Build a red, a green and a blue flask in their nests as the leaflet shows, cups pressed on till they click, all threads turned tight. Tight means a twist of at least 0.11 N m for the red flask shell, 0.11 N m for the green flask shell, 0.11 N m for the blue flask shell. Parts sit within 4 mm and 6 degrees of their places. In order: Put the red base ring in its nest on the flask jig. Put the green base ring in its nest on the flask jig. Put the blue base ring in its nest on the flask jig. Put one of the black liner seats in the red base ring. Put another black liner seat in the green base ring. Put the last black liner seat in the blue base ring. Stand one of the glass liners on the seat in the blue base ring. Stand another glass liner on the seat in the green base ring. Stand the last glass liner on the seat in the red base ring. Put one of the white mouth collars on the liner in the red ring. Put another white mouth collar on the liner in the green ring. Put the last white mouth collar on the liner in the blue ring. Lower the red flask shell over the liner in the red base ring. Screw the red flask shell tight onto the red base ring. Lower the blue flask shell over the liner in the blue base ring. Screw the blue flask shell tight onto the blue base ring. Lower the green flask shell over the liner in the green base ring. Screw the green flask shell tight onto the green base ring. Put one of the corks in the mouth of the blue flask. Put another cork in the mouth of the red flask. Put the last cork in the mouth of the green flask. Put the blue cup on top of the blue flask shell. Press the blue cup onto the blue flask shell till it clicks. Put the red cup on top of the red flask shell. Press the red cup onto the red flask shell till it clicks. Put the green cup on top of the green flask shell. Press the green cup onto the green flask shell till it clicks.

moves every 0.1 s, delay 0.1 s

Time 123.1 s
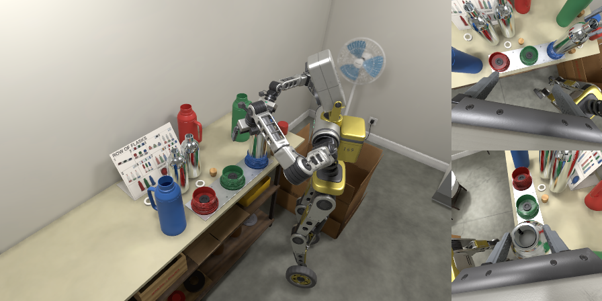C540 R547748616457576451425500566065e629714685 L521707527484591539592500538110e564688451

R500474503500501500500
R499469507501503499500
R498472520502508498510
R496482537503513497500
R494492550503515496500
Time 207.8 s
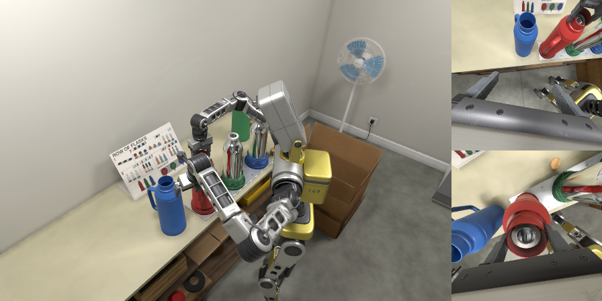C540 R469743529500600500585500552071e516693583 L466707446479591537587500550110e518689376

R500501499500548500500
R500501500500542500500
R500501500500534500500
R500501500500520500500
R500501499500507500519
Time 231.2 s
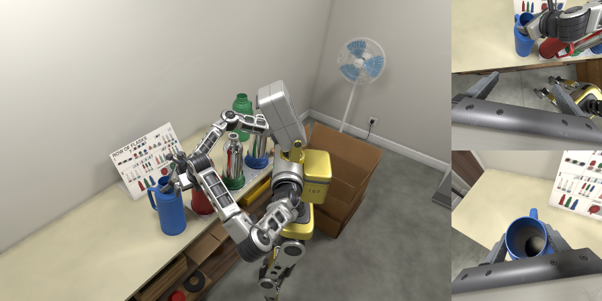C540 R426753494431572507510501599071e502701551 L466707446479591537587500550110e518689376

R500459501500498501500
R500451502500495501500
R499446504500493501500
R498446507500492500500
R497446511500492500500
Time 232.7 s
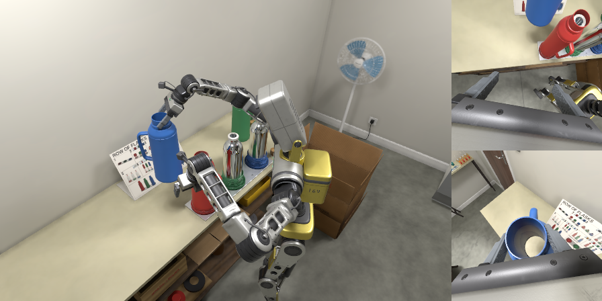C540 R426678519434572480472500596071e514676563 L466707446479591537587500550110e518689376

R514464538500491501500
R519467539500490500500
R524471538500491500500
R527476534500492501500
R528481530500492501500
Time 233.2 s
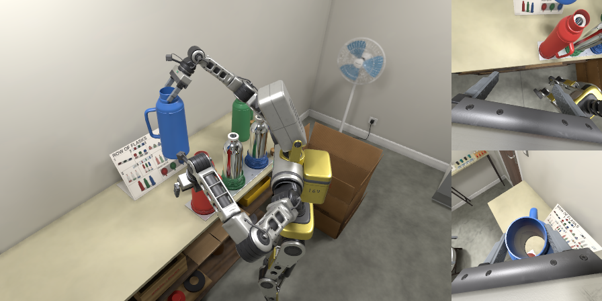C540 R434661537438572470457500590071e521670567 L466707446479591537587500550110e518689376

R523488522500494500500
R516493514500496500500
R508498505
R502499501
hold
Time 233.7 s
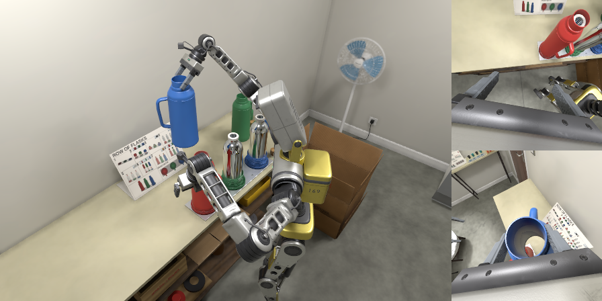C540 R446654550441572464447500585071e526669575 L466707446479591537587500550110e518689376

hold
B500500499
B500500493
B500500483
B500500470
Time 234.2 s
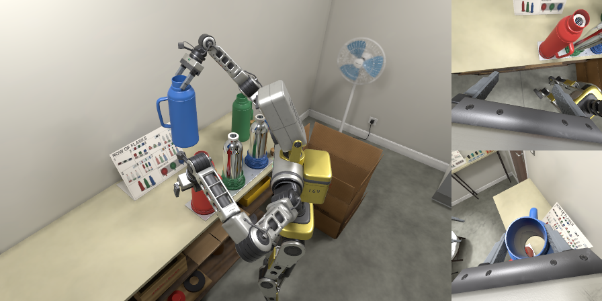C540 R446654550441572464448500586071e526669575 L466707447479591537587500549110e517689376

R501500502 L500500501 B500500458
L500500502 B500500447
B500500438
R501499501 B500500431
B500500427
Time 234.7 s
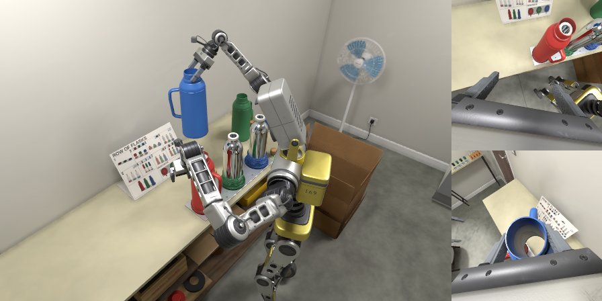C540 R459654572435572475463500593071e542669583 L460707467486591540594500534110e500689388

B500500424
B500500423
B500500424
B500500428
B500500434
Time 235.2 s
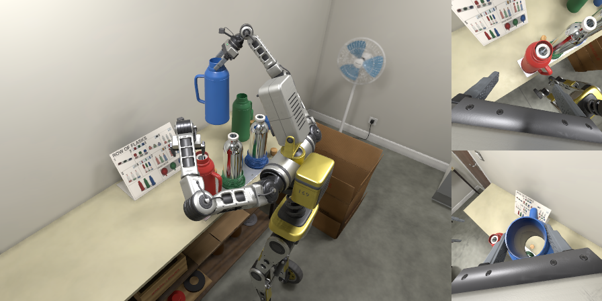C540 R487654602431572494491500600071e570669589 L459707500498591542600500506110e475689414

B500500442
B500500452
B500500462
R499500499 B500500474
B500500487
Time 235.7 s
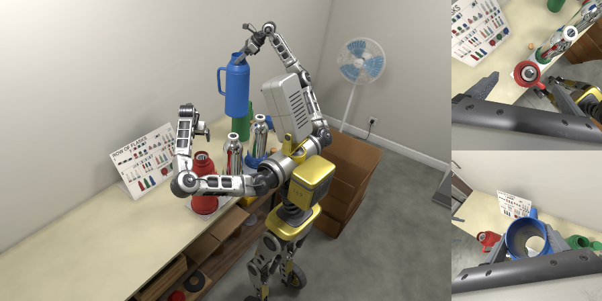C540 R513654618431572508511500599071e591669588 L465707524506591542599500485110e462689436

R498500499 L499500498
hold
hold
hold
R503500500
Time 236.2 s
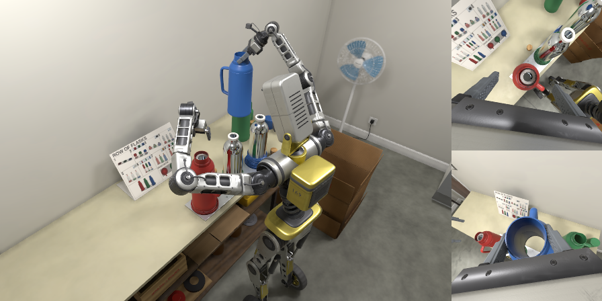C540 R515654619431572509514500599071e593669588 L465707526507591542599500483110e461689438

R512501500500498500500
R525502501500495500500
R540502501500493500500
R549501500499492500500
R549503498499491500500
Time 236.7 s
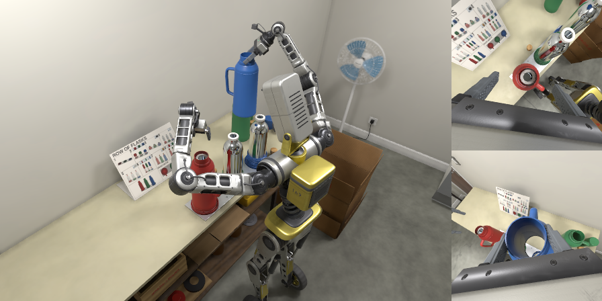C540 R525655619431572505508500600071e602672592 L465707526507591542599500483110e461689438

R543506496500491500500
R531507496500493500500
R520506497500495500500
R509503499500497500500
R502501499
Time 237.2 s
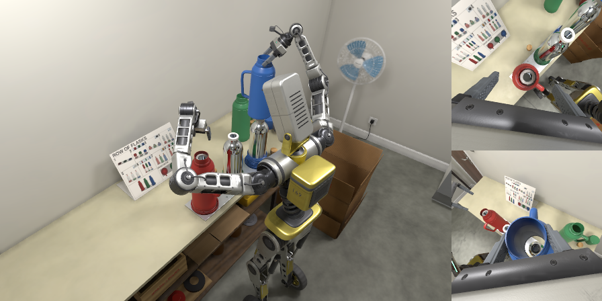C540 R545658618431572496494500600071e617678597 L465707526507591542599500483110e461689438

hold
hold
R500508500
R499517500
R499524501499500500500
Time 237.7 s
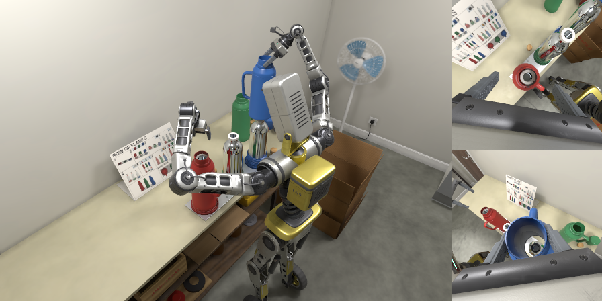C540 R545660617431572495493500600071e618680598 L465707526507591542599500483110e461689438

R500529500
R500535499
R500541499
R501546500
R501549500
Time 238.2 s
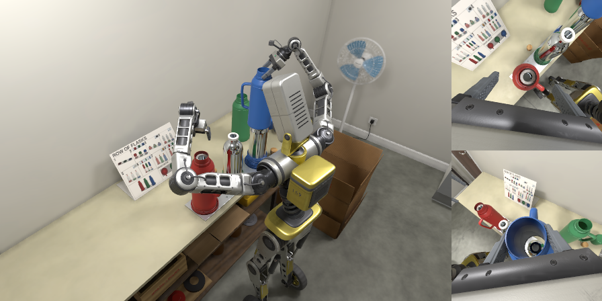C540 R545677617431572495493501600071e627692602 L465707526507591542599500483110e461689438

R500549500
R500550500e522521497
R500550500e522518495
R501549499
R501546500
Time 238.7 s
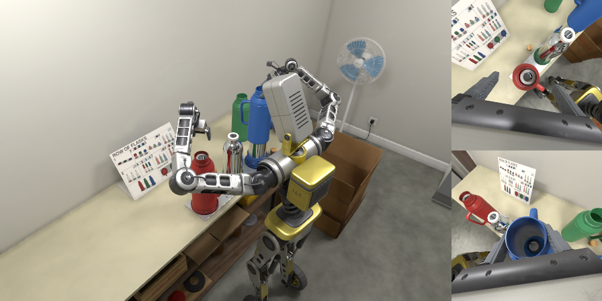C540 R545704617431572495493501600071e640706601 L465707526507591542599500483110e461689438

R501542500
R500535500
R500528500
R501519500
R501513499
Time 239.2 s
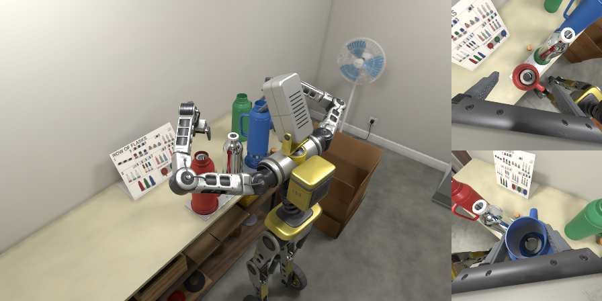C540 R545726617431572494493501600071e646713598 L465707526507591542599500483110e461689438

hold
R500501500
hold
hold
R501503500
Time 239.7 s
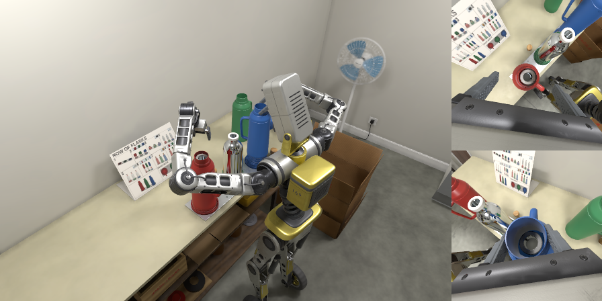C540 R545729617431572494493501600071e647714598 L465707526507591542599500483110e461689438

R502507500
R501509501
R500507500
R500503500
hold
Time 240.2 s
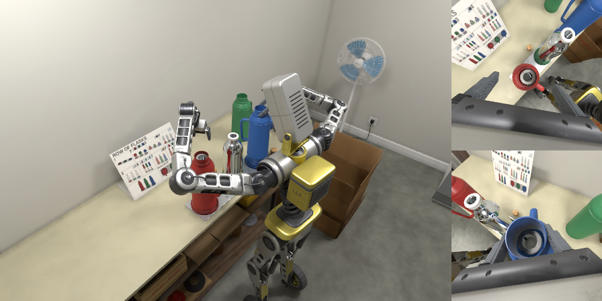C540 R545733617431572494493501600071e648715598 L465707526507591542599500483110e461689438

R500499500500499500500
hold
R500500500500500500500
R501501500
R501506500
